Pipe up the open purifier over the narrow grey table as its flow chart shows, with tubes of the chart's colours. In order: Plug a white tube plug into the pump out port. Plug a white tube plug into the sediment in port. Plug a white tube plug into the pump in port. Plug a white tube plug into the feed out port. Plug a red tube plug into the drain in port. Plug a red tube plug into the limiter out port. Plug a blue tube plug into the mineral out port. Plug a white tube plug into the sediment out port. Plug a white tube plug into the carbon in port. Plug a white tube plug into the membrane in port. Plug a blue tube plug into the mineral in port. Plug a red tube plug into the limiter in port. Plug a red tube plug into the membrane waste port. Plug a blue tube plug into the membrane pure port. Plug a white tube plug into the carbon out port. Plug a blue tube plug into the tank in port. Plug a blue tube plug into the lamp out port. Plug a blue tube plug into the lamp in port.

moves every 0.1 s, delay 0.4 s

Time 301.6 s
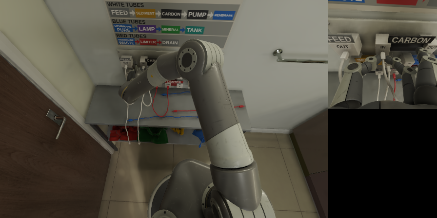C560 R463676421510541591599500488007t500485674i530597676m500515677r470603674e518576332 E522560

R501495507
R501497507
R501498503
R500499500
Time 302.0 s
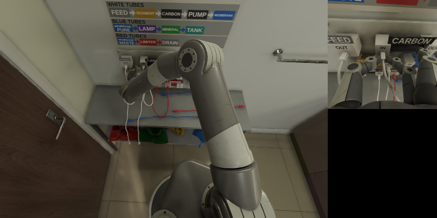C560 R463676421510541591599500489007t500485674i530597676m500515677r470603674e519576332 E522560

R500499499e502501501
Re502502502
hold
hold
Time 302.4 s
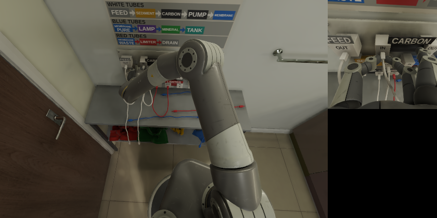C560 R463676421510541591599500489007t500485674i530597676m500515677r470603674e519576331 E522560

R500499499
R500499497
hold
hold
Rt500511495m500482492r500503498
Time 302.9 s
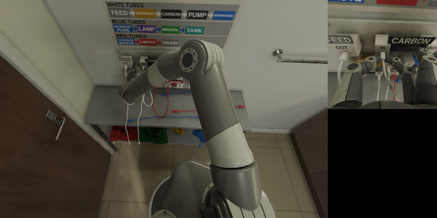C560 R463676421510541591599500488007t500485675i530597676m500515677r470603674e519577332 E522560

Rt500500499m500499500r500501500
Rt500498500m500501500
Rt500498500m500502500
Rt500497500m500503499
Ri500502499
Ri500505497r500503498
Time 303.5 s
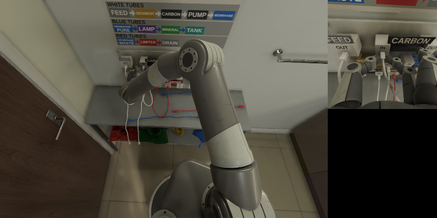C560 R463676420510541591599500488010t500483675i530597676m500516678r470602674e519577331 E522560

hold
R501500500t500499500i500509495r500507495
Rt500498501i500515491m500500501r500513491
Ri500516489m500501501r500514490
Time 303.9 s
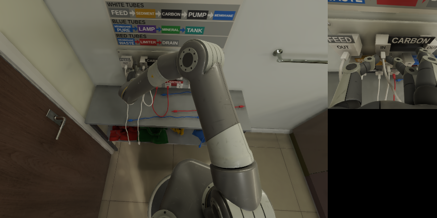C560 R463676420510541591599500489016t500481675i530598676m500519677r470603673e519576331 E522560

Ri500514490r500513490
Rt500498500i500510492
R500498497i500507494r500505495
R500493492499500500500t500499500r500503497
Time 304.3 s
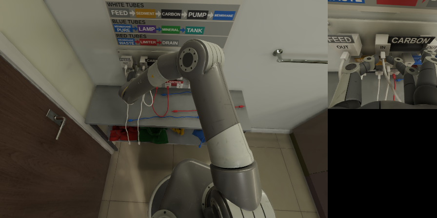C560 R463676420510541591599500489017t500479675i530611668m500520678r470613667e519576331 E522560

R499486484497500500500i500504497
R499480475495501500500
R499476468493502501500
R499474463490504502500
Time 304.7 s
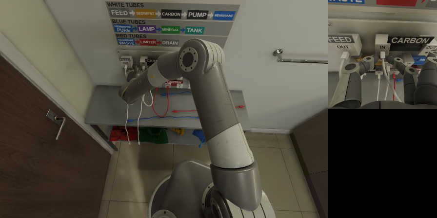C560 R463675419510541591599500489020t500477676i530621660m500520678r470622660e519576331 E522560

R499479463487507503500e508471481
R499488465485510504500e505481486
R500496468485512505500t500497500m500503500e503486490
R500498469485512506500
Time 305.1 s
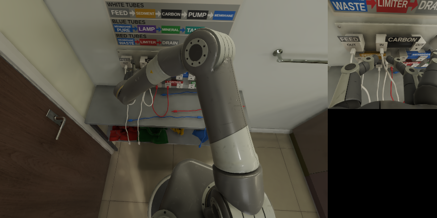C560 R463667407511549587599500487020t500477676i530625657m500520678r470621661e521565326 E522560

R500498469485512506500
R500498469486512507500
R500501470486512508500
R499505471486512508500
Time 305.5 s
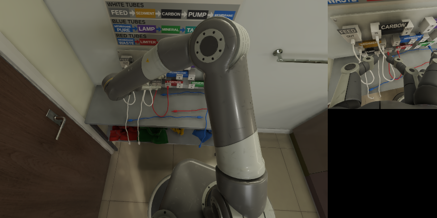C560 R463662394518564575597503474021t500477676i530625656m500521678r470621661e523555319 E522560

R498510473487512507500e505503504
R497515475487513507500
R496519476487513508500
R495522477487513508500
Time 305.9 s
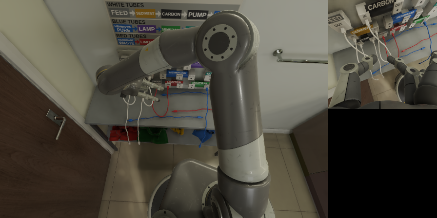C560 R463662378521582553589506455025t500474676i530625656m500523678r470621661e525551316 E522560

R495525478488513508500
R495529479488513508500
R495531480489513508500
R493533481489513508500e505522517
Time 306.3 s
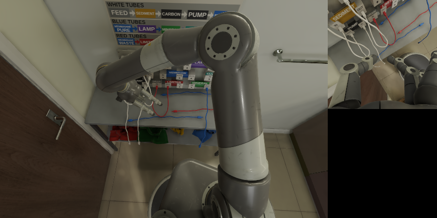C560 R461668367520591536579506439025t500474676i530625656m500523678r470621661e527552318 E522560

R493535482489513508500e506526518
R492538483490514509500e507526517
R493539484491514509500
R492540484491514509500
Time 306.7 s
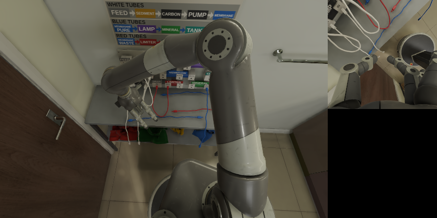C560 R458683356513598513562502422026t500474676i530625656m500523678r470621661e528559323 E522560

R492541485491514510500
R493541486492514510500
R494540486493514510500
R494539486494514511500
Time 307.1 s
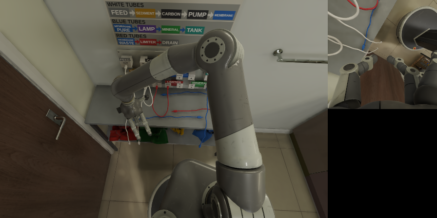C560 R454700349501600497544496410026t500474676i530625656m500523678r470621661e530570330 E522560

R495539486495515511500
R496538487496515511500
R497537488497515511500
R498536489498516511500
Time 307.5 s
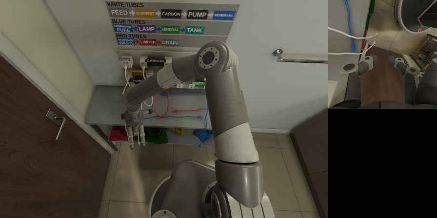C560 R450718342485598486524490403026t500474676i530625656m500523678r470621661e533583337 E522560

R499534490499515510500
R500529490499513508500
R501525491499512508500
R501526493500513508500e450503489
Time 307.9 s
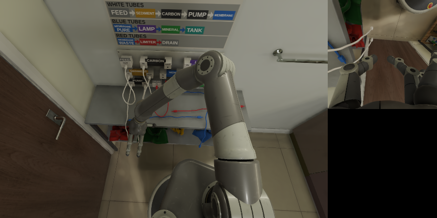C560 R448735336466593486502486401026t500474676i530625656m500523678r470621661e535594340 E522560

R502529496502515508500e447513487
R504529498503517508500e454522488
R506528499504517507500e469529492
R506529500504517506500e477534494
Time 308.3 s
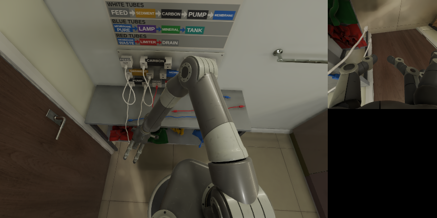C560 R447748332452587493484483403026t500474676i530625656m500523678r470621661e522596339 E522560

R503532502505518506500e482541495
R495538505505517506500e485550493
R489543508505516505500
R484537510504511503500
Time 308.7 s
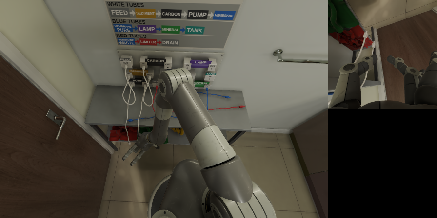C560 R449761332442581509461483409026t500474676i530625656m500523678r470621661e504605335 E522560

R483527509502506502500
R487516507501503501500
R492509504
R496504502
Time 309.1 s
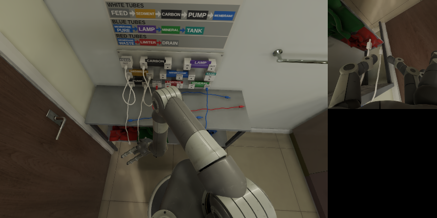C560 R446778335441575529442484420026t500474676i530625656m500523678r470621661e498626332 E522560

hold
hold
R499501501500497501500
R497502503501493502500
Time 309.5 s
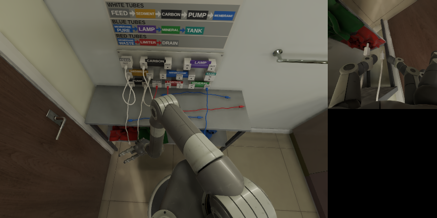C560 R441785338441574532439485422026t500474676i530625656m500523678r470621661e496636329 E522560

R496504507502488503500
R496505509502484504500
R496506509502483504500e519513506
R496506509502483505500e516515503
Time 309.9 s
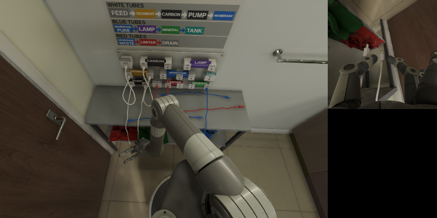C560 R441785339439573530442484420026t500474676i530625656m500523678r470621661e497637329 E522560

R493506510501483505500
R491506509501484504500
R489503508500490503500
R488501504
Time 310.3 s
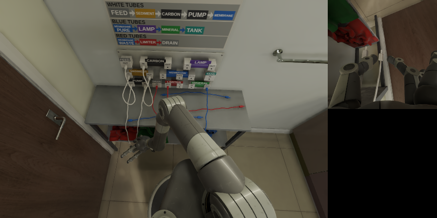C560 R438787342430569517462485409026t500474676i530625656m500523678r470621660e503641331 E522560

R490500502
R494500501t500504500m500495500
R497499500t500505500
R498499500500500499500t500505500m500495500
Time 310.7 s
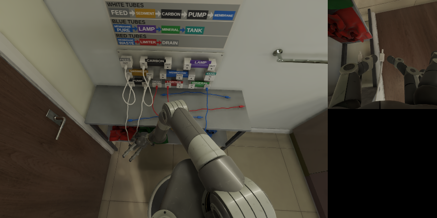C560 R434789345424565504481484403026t500474676i530625656m500523678r470621661e507648331 E522560

Rt500505500m500494500
Rt500505500m500495500
Rt500505500m500494500
Rt500504498i500499501m500493497
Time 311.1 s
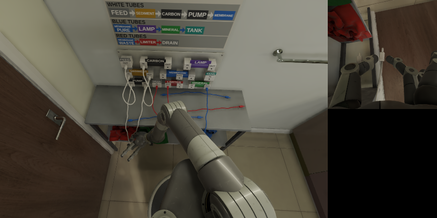C560 R431789346424565504481484403020t500477676i530625656m500520678r470621661e505649330 E522560

R500500500500499499500t500513495i500494505m500478491r500501499
Rt500521490i500493506m500466482r500497503
R500500500500500500500t500524489i500493506m500463480r500493505
Ri500492506r500492506
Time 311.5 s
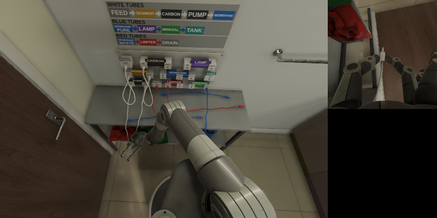C560 R431789346425565504481484403011t500482676i530625656m500516679r470621661e505648330 E522560

Rt500522490i500492506r500492506
Ri500492506m500464480r500492505
Ri500492505r500493504
R501498499i500492505r500497502
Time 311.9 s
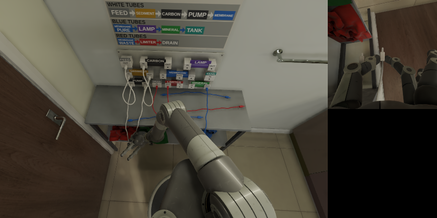C560 R431789346425566503481484403007t500484675i530618662m500514678r470615665e504648330 E522560

R504490497501500496500i500492505r500494503
R507480495501499492500i500492505
R510468492502498488500i500493504r500496502e500449513
R514459488502498485500i500496502r500496502e498438511
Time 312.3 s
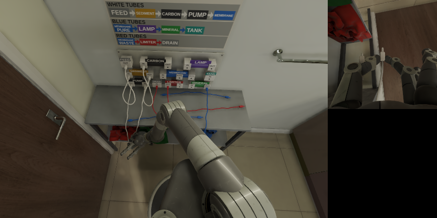C560 R431789346425566503481484403007t500484675i530610668m500514678r470607671e505648330 E522560

R517454488501497484500r500496502e485430501
R516454489501495483500i500498500e477429490
R514453492502493482500e483433487
R514453495501492482500i500497501r500497501e496439489
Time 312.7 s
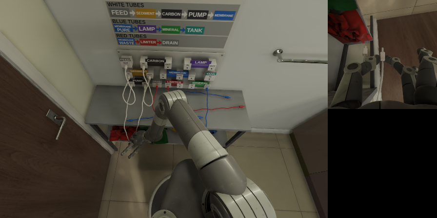C560 R435781344433574504481488403007t500484675i530600674m500514678r470601674e504634333 E522560

R514454497501491483500e515450497
R513457501501489484500e535463507
R511459504500487486500e548477514
R509461509501486487500e547487514
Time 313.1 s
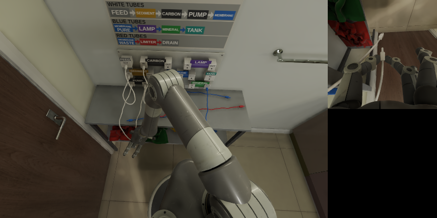C560 R443759339456590502487496401007t500484675i530597675m500514678r470597675e496604331 E522560

R508464511501485488500e537491510
R507466512500485489500
R507468512500484490500
R507469513501484491500
